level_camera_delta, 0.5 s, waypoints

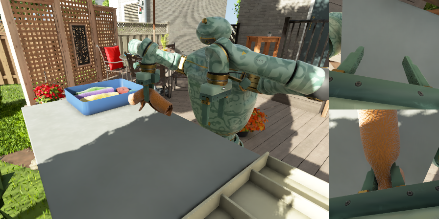R -68 287 809, 0 100 0, 54 0 84, 22. L 168 276 584, 1 100 -1, -74 0 -67, 80. Base. Camera 1232, 0 39 92, 100 -1 0

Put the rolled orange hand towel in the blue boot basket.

R359465640504434499497 L500500500 B500500500
